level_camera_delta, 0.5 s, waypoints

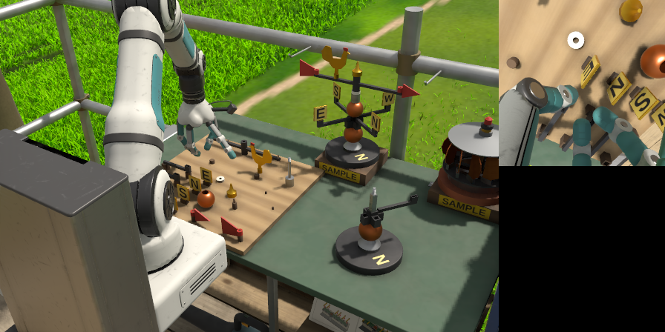R -174 769 1296, 1 100 -1, -83 1 -55, 23, tips 0 -19 147, 113 -37 129, 11 16 147, -11 16 147, -112 -36 129. Base. Camera 901, -3 54 84, 100 5 0

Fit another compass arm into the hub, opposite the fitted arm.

R402548561501457501499t500500500i500500500m500500500r500500500l500500500 B500500500
